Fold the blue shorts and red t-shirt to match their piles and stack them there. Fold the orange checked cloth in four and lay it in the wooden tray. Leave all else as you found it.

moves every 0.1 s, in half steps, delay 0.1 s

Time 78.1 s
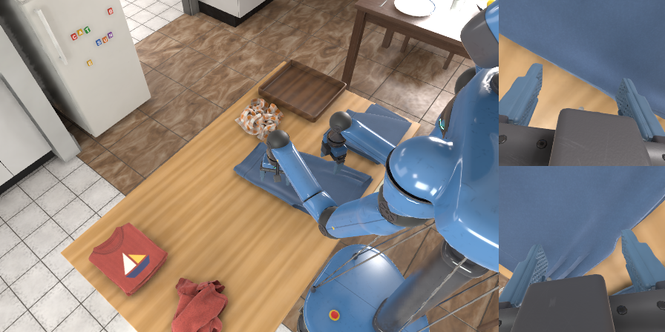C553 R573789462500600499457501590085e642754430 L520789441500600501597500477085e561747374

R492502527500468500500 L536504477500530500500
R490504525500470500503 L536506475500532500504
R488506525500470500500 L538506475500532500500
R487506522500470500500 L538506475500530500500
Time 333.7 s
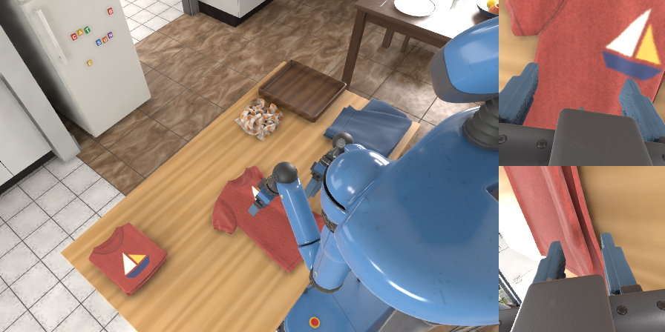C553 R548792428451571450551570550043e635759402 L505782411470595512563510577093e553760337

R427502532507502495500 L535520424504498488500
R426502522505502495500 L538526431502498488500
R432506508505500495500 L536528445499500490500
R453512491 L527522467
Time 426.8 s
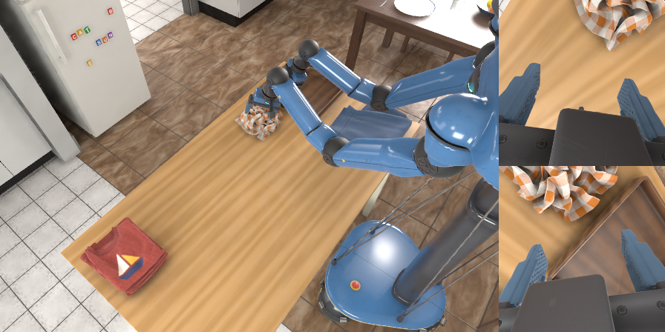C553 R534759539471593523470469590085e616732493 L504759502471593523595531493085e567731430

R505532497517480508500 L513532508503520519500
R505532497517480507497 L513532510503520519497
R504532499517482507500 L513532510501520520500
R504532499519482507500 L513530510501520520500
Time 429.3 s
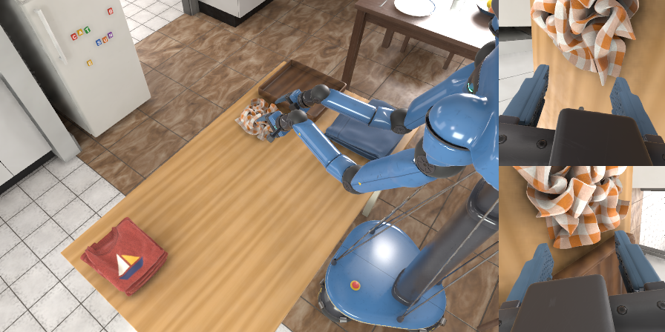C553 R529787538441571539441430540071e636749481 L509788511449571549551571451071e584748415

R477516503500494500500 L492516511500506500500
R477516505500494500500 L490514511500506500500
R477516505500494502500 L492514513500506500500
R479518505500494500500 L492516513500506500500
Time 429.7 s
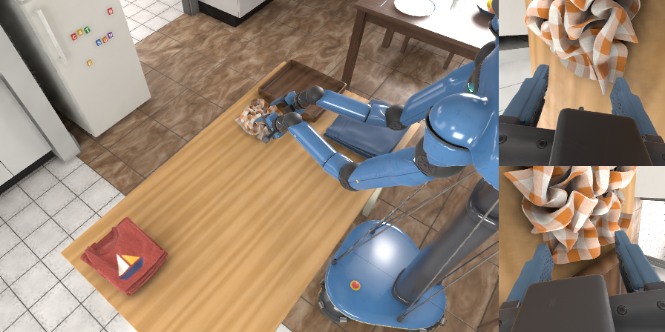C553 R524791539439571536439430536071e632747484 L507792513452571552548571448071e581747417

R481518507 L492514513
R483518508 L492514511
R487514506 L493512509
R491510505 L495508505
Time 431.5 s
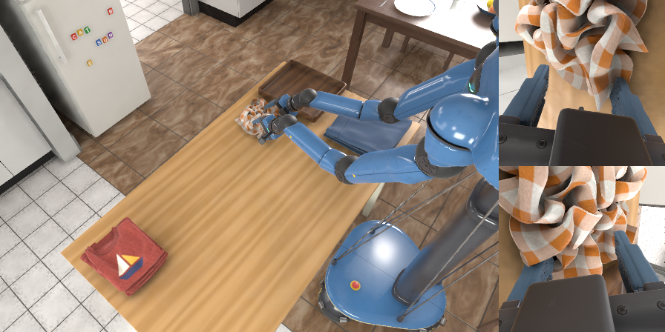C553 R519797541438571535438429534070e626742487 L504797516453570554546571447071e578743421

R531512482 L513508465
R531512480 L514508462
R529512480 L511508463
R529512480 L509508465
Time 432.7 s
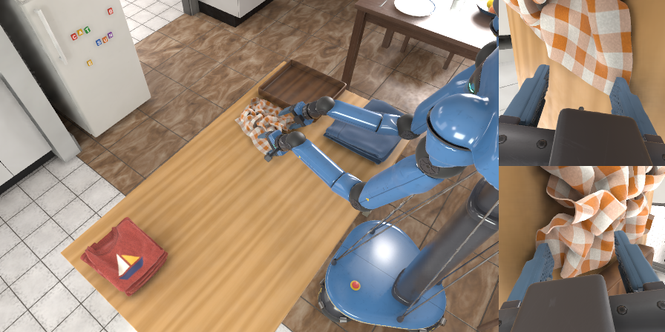C553 R534797529438570535439429534070e644753477 L510797494453570554546571447070e589755402

R523512479 L504510460
R523512479 L502510460
R523510479 L502508460
R523510479 L502508460
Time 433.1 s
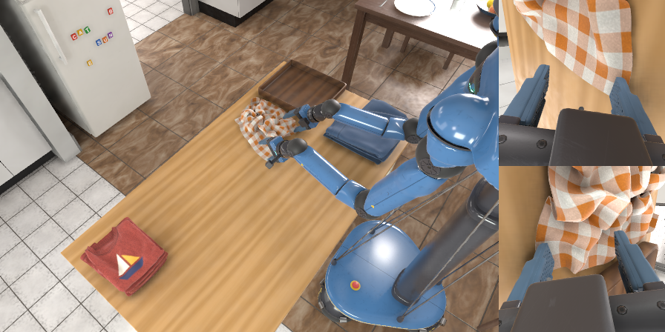C553 R539797525438570535439429534070e649756474 L511797486453570554546572447070e593757396

R521512479 L499508462
R521510479 L497508461
R521510479 L500508460
R519512480 L498508459
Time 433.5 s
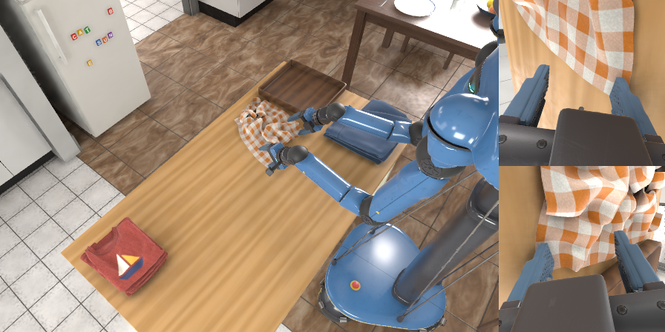C553 R544797520438570535439429534070e654757472 L511797478453570554546571447071e596758391

R519510480 L498508459
R519510479 L496508459
R517510478 L495508461
R515510482 L494508469
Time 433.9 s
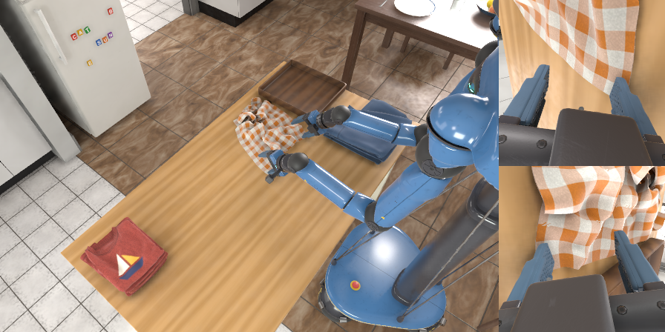C553 R547797516438570535439429534070e659758469 L510797469453570554546571447071e599759387

R510510487 L495508477
R505510493 L498506486
hold
hold
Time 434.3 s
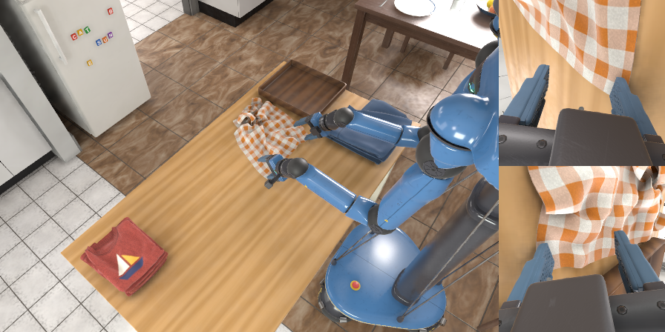C553 R549797513438570535439429534070e661759468 L510797464453570554546571447071e601760385

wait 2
R502510498 L498508498
R509510493 L501508492498500498500
R516510486499504496500 L502508486496500497500
R525510479497506493500 L505508479495502495500
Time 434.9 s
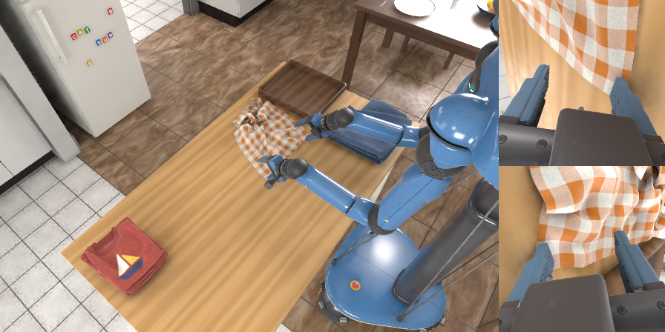C553 R550797512438571535438429535070e662759468 L510797463454571553547571447071e601760384

R530510474495506493500 L506508473493502495500
R533510470495508491500 L508508471493502495500
R531510470495508491500 L508508471493500495500
R531510470495508493500 L508508471493500495500
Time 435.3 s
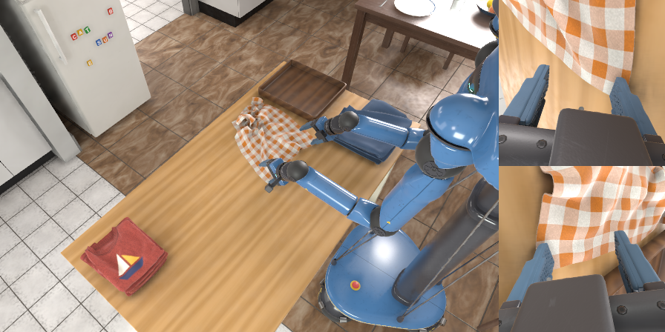C553 R556798507444574536437433540071e666760466 L511798458457574551548567443071e602760383

R531510470495508493500 L508508471493502493500
R529510470495508493500 L510508471493502493500
R529510470495510493500 L508508471495500495500
R529510468495510493500 L508508473495500495500
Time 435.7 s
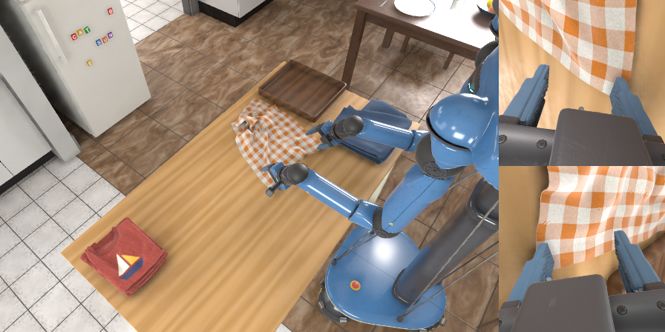C553 R563798500449578537437437546070e670760465 L513798452460578548550562440071e604760382

R529510468493508493500 L510508473493502493500
R527510467493508491500 L510508471493502493500
R525510465495508491500 L510508471493504495500
R523510465495508493500 L510508473493504495500
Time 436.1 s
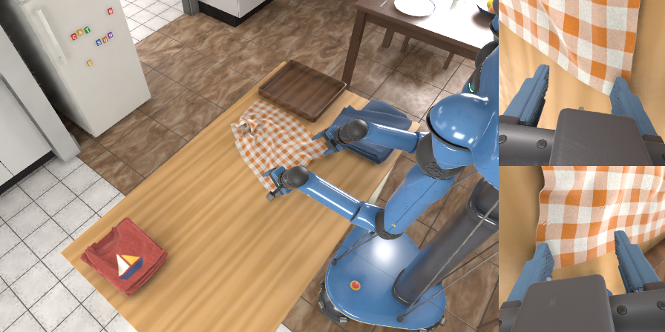C553 R568799493456582537437442552071e673760464 L515799446464582545552557437071e605760381

R523510463495510493500 L510508471495504495500
R523508463495510493500 L512508471495504495500
R522508463495508493500 L512508471493504495500
R522510463493508493500 L510508473493504495500
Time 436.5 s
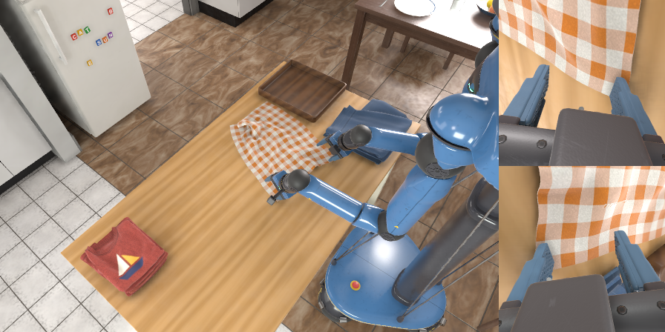C553 R573799485462585537439447558071e675760464 L518799440468585542552553433071e607760380

R522510463493508495500 L510508473493504495500
R522508463495508495500 L510508471493504495500
R523508465495508493500 L512506471493504495500
R523510465493508493500 L512506471493504495500
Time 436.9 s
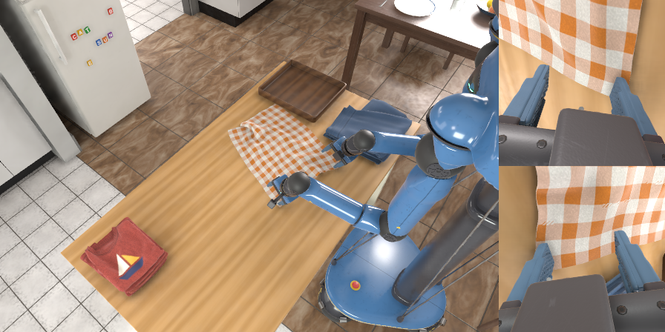C553 R578800477467588535440452564071e676760464 L520800434472588539551547428071e608760379

R522508463493508495500 L510506471493504495500
R522508463493508495500 L512506471493504495500
R522508463493510495500 L512506471495504495500
R520508462495508495500 L512506471495504495500
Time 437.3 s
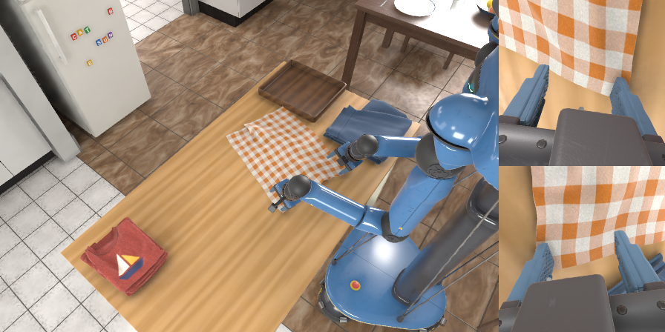C553 R582800469473591532443458570071e676760464 L522801428477591535550542425071e609760379

R520508462495508493500 L512508473493504495500
R520508462493508493500 L510506473493504495500
R518508462493508495500 L510506471492504497500
R514506470494506497500 L509506477494504497500
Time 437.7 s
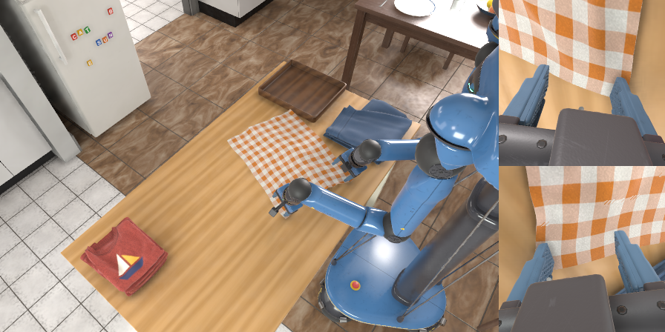C553 R587801461478593529446464576071e675760464 L525801422481593531549536421071e610760378

R513506478496504497500 L508506485496502497500
L505506491
R503506496
hold
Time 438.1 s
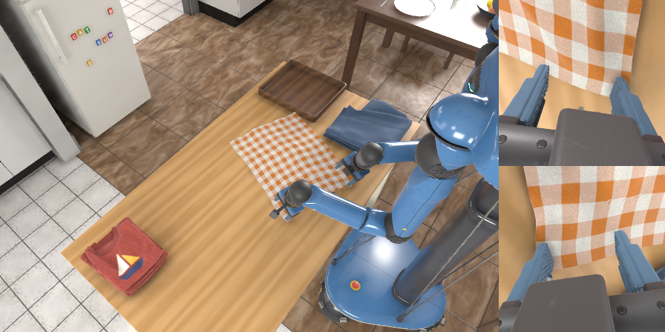C553 R589801457480594528447466578071e675760464 L526801419482594529549534420071e611760378

hold
R500492502 L500490500
R497480504 L497478504
R494474511500502500497 L492472511498502500497
R493474521498502498496 L491474519496502497495
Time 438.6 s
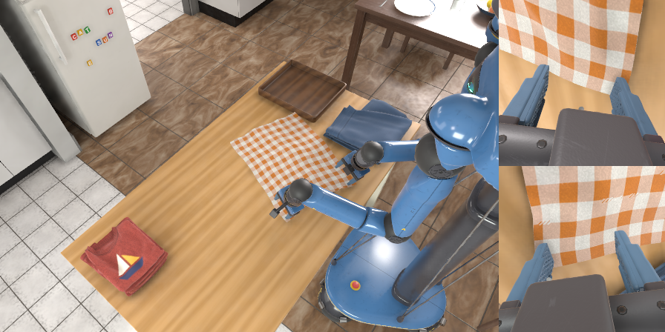C553 R588799457481594528447466578071e675760464 L526799420482594529549534420071e610760378

R489478533495504495500 L483476532496502497500
R484480544491504495500 L476480543494502497496
R480484552491506495496 L471484550491502495500
R478488555489506494494 L470486554491502493500
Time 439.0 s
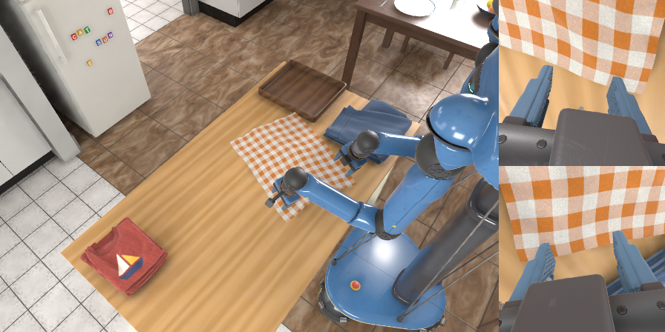C553 R586794464484596524448471580067e671760463 L522794426485595526548530418063e602760381

R478492557489506492500 L470488554491502493500
R480494558489508492500 L468492554489502494496
R482496554489506494500 L471496550489502494500
R484500552491506495496 L473500547491502495500
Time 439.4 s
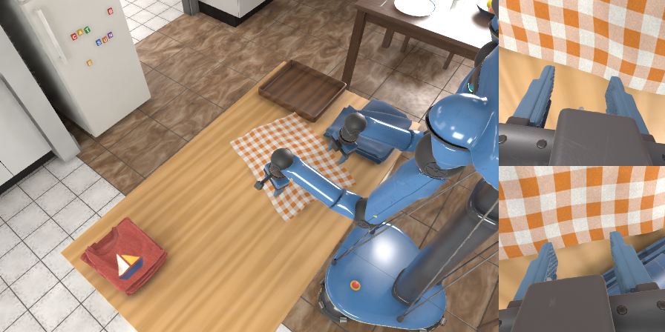C553 R581792477490598516451482585061e663759464 L515792439490598518548520415059e588757390

R485504548491506495500 L475504545491502495500
R483506546491506495500 L475506545489502494497
R483510546491506495500 L475512545487502494500
R485514546491506495500 L476516543487500494500
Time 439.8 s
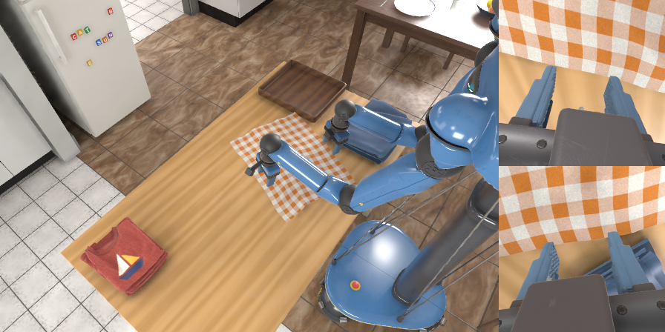C553 R578793488495600508454491588057e655758468 L510792449495599510548511413056e577752400

R489512537493506495500 L479514533491500495500
R492510525494504497500 L486510524492500497500
R496504512 L494504511
R499500504500500500500
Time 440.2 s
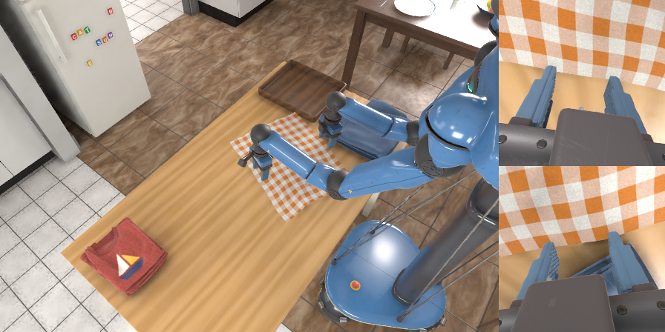C553 R575796496499600501458498591057e650756472 L505796457499600501548501412056e569745409

hold
hold
R500510500 L498510502
R500520502498500500500 L497522504
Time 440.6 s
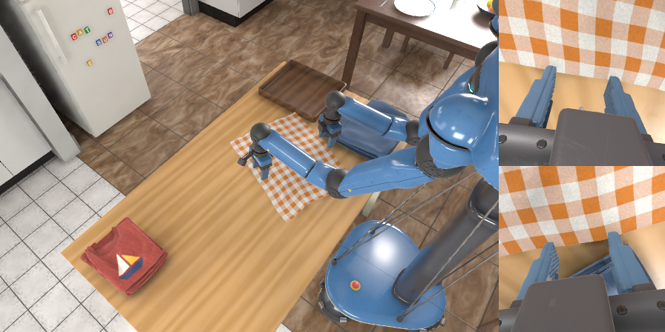C553 R575796497499600501458498591057e649756472 L505796457499600501548501412056e569745409

R499524504 L497524504
R497522504 L499522504
R498522502 L499522504500500500500
R498520502498500500500 L500522502
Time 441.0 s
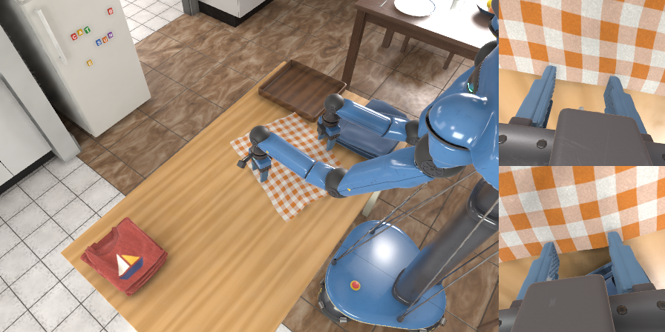C553 R574801498499600500458499591057e649756472 L504801458499600501548501412056e569744409

R500512500 L500514502
R500504500 L500504500
L500498500500500500500
hold
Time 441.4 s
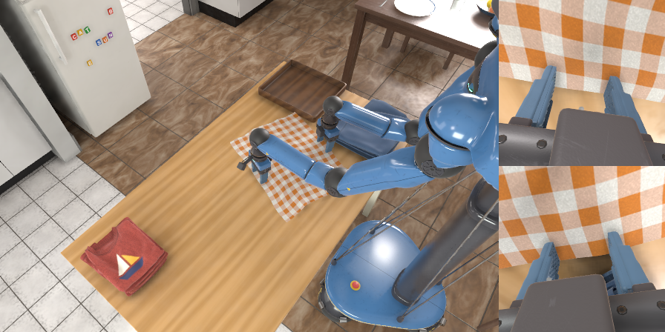C553 R574804498500600499458500591057e649756472 L504804458499600500548501412056e568744410

L500500500
R500502500 L500502500
R500508500 L500504500
R500510500 L500504500
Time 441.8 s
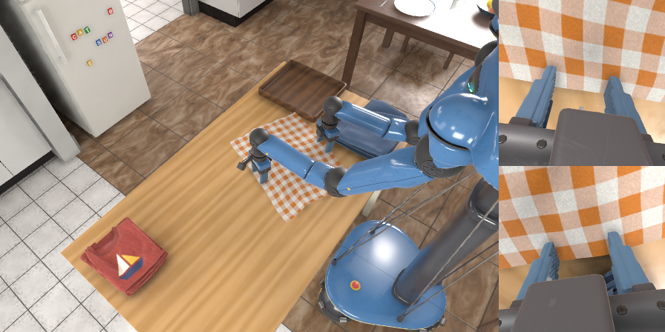C553 R574805498500600500458500591057e649756472 L504804458500600500548501412056e568744410

R502508500
R502508500500500500497 L500504498
R502510500500500498494 L500506500500500500495
R502508500500500498494
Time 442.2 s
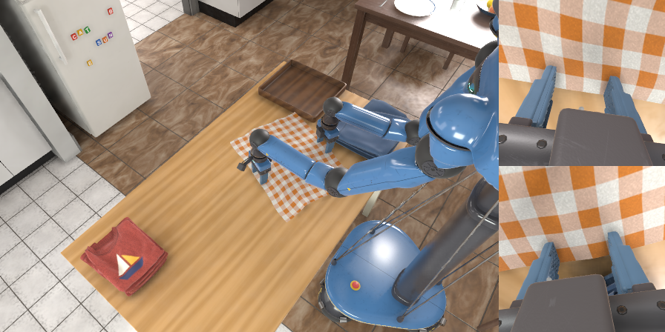C553 R574805498499600500458500591057e649756472 L504805458499600501548501412056e568744410

L500504502500500498495
L500506500
R500510500 L500506500500500500500
hold
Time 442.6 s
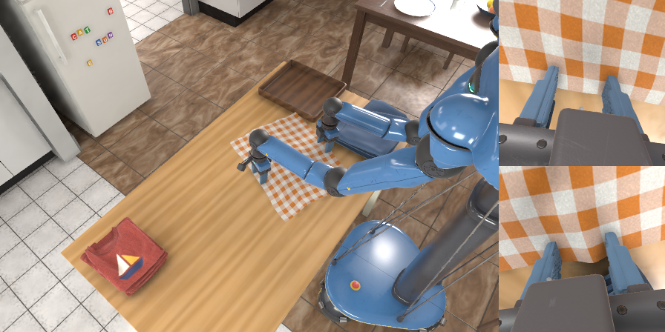C553 R574805498500600500458500591052e649756472 L504805458500600501548500412051e568744410

R502510500500500500495 L500506500500500500495
R502508500 L500508500
hold
R500510500
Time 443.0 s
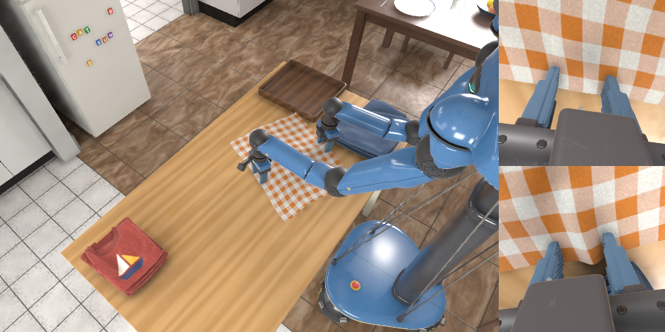C553 R574805498499600500458500591047e649756472 L504805458500600500548500412047e568744410

R500510500500500498496 L500506500500500500496
hold
R502508500500500500495 L500508502500500500495
hold
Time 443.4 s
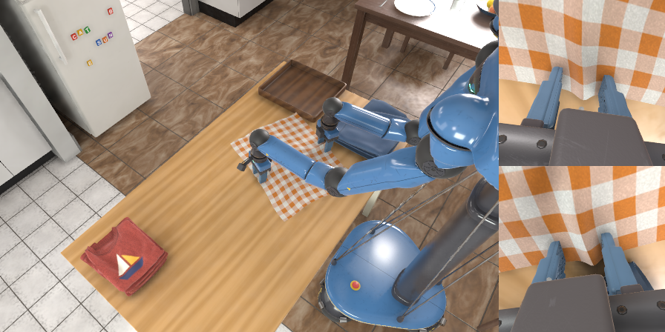C553 R574805498500600500458500591039e649756472 L504805458500600500548500412038e568744410

R500510500500500500496 L500508500500500500496
hold
R500510502500500498495 L500508500500500498495
hold
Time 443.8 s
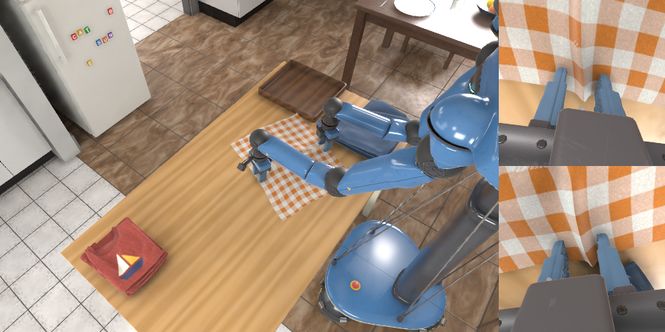C553 R574805498499600500458500591030e649756472 L504805458499600500548500412030e568744410

R500508500500500500495 L500508500500500500496
hold
R502510500500500500496 L500508500500500500495
hold
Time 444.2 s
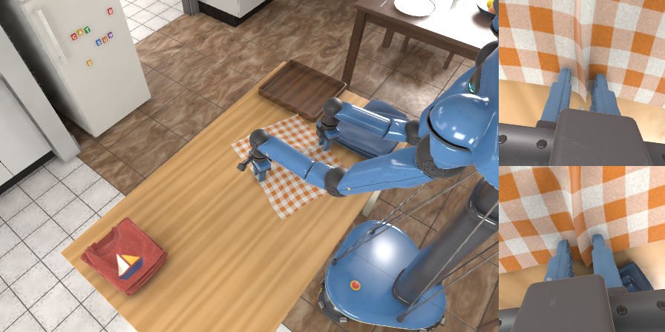C553 R574805498499600500458500591022e649756472 L504805458499600500548500412021e568744410

R500510500500500498495 L500508500500500500495
hold
R500510502500500500495 L500508502500500498496
hold
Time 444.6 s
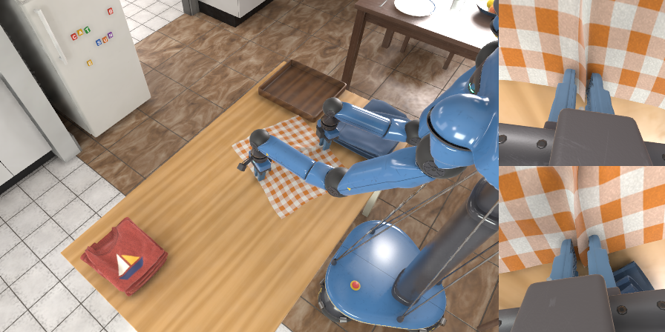C553 R574805498500600500458500591013e649756472 L504805458499600500548501412013e568744410

R502508500498500500496 L500508500500500500496
hold
R502510500500500498497 L500508500500500500497
hold
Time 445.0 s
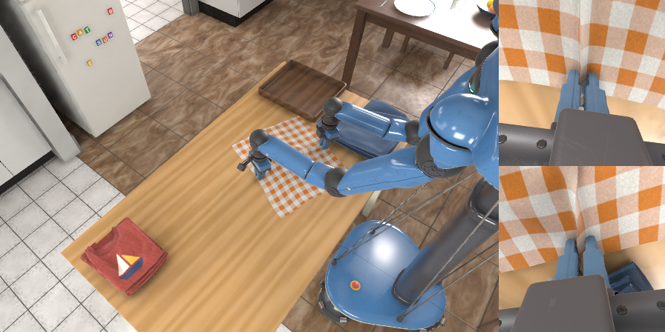C553 R574805498499600500458500591005e649756472 L504805458499600500548501412003e568744410

hold
hold
hold
hold
hold
L500510500
hold
L500508500
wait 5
L500510500
hold
L500508500
hold
hold
hold
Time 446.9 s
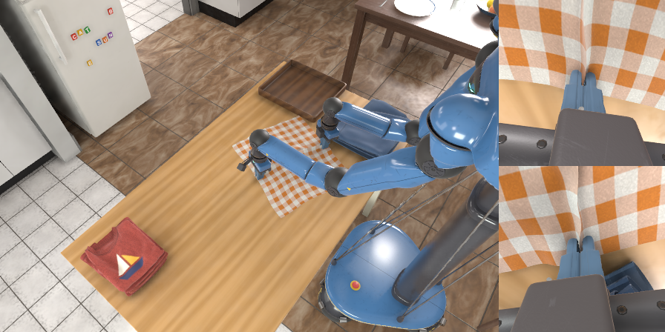C553 R574805498500600500458499591005e649756472 L504805458499600501548501412003e568744410

L500510500
hold
L500508500
hold
hold
hold
hold
L500510500
hold
L500508500
hold
hold
hold
L500510500
hold
L500508500
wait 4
L500510500
hold
L500508500
hold
hold
hold
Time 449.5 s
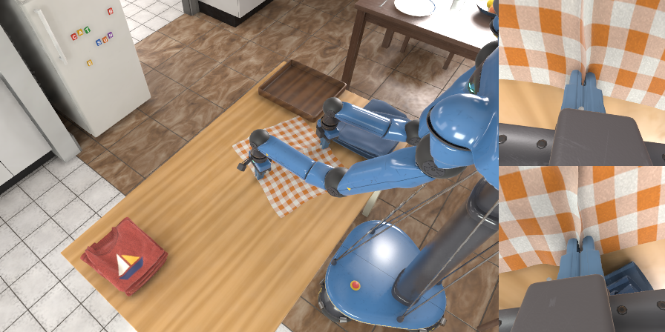C553 R574805498500600500458499591005e649756472 L504805458499600501548501412003e568744410

L500510500
hold
L500508500
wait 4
L500510500
hold
L500508500
hold
hold
R502512500
hold
hold
R500502500502500500500 L500500500
R500490500504498501500 L500488500504498501500
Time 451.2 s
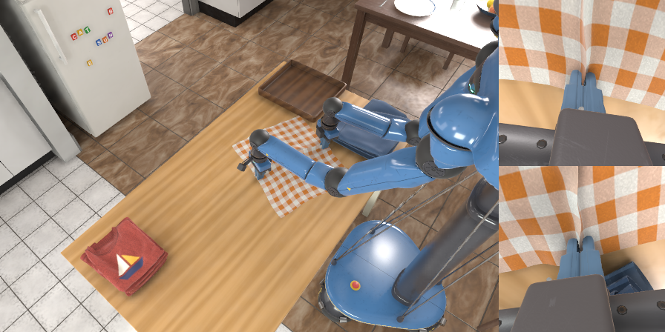C553 R574805498500600501458499591004e649756472 L504805458499600501548501412003e568744410

R500474500506496503495 L498470500508498503500
R500458498509496505500 L496456499509498505500
R500454498511498506500 L496454499509498505500
R498454502511498506500 L496456499509498505500
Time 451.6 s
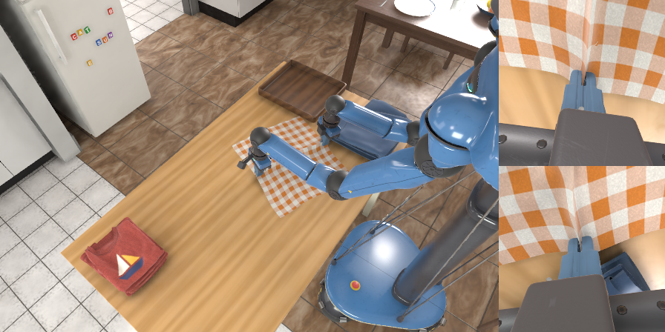C553 R574799498497600506456493589003e651756471 L504798458497600506549507413003e570746408

R493456503511498506500 L493456503511500508500
R491456505513498506500 L491456505513500508500
R491456505515498506500 L489456507513500506500
R491456505515500508500 L489454507515500508500
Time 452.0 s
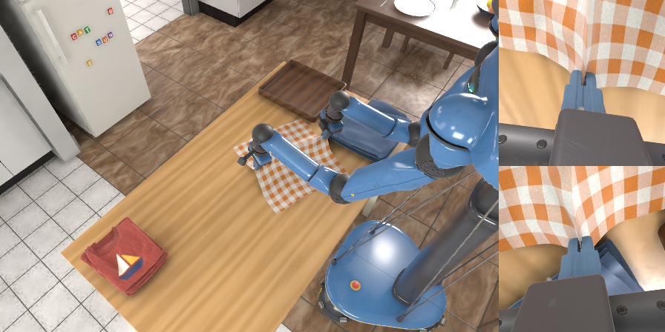C553 R572788499492598516455482588003e651756470 L502788459491598515549518414003e571747405

R491456507513500508500 L489454507515502508500
R489456508513498506500 L489456508513502508500
R487456508513498506500 L486458510511500508500
R487458508513498506500 L486458510511500506500
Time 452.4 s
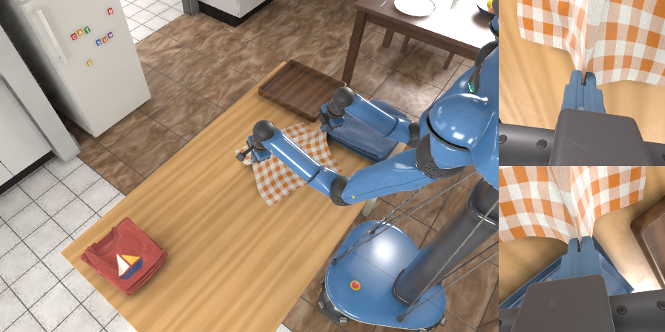C553 R570778500486596526456471585003e649756470 L499778461485596526546530417003e571748404

R487458508513498506500 L484456510511500506500
R487456508511500506500 L484456510511502506500
R486456510511500506500 L484458512511502506500
R484456512511500506500 L482456514511500506500
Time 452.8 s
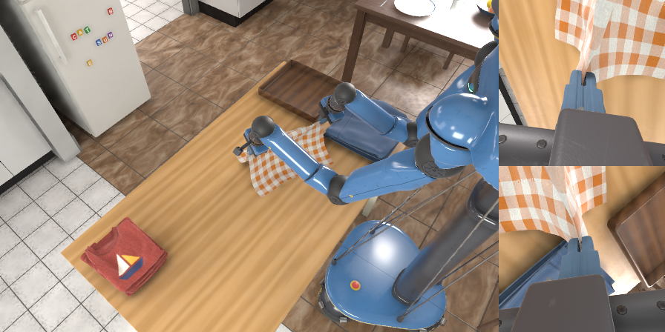C553 R567769502482592534457461581003e646755469 L496768463482592534544539419003e569747404

R482456514509500505500 L480456515509500505500
R482460514509500505500 L480460515509502505500
R480462513509500505500 L480464515509502505500
R480464515507500505500 L477464517508500503500
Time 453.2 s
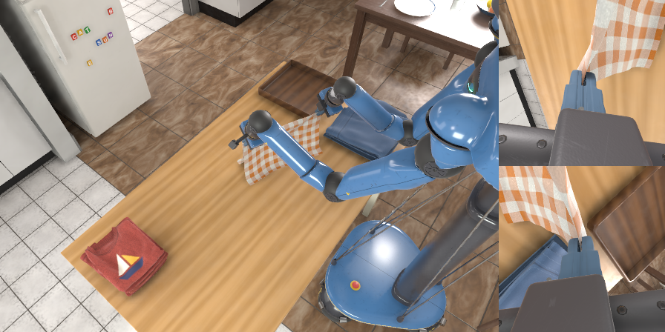C553 R563759505478588541458453578003e641753470 L491759467478588541542547422003e565744405

R479470517506500503500 L475468519506500503500
R479474519504502503500 L473472520504502503500
R475474523504502503500 L472474524504502503500
R472476524504502503500 L472476528504502503500
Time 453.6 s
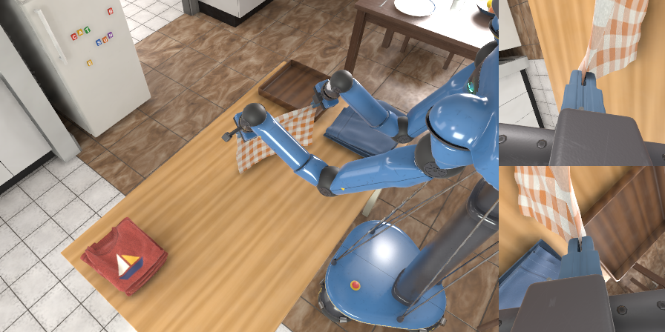C553 R558753509477586545460450577003e635751471 L486752471477586545540550424003e560740408

R472480524504502503500 L469480530
R472482526 L469482530502500502500
R472488528502500500500 L471488530
R473496531 L473496533502500500500
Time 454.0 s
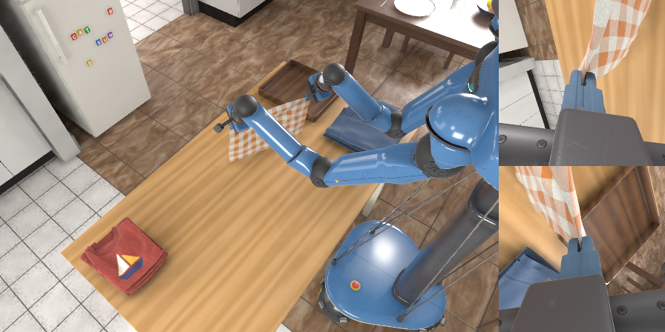C553 R552748515476585547461448576003e629747474 L479748478476585546539552424003e555734412

R475502533 L475502535
R477506533 L477506535
R482508530 L484506528
R489508521 L489506519
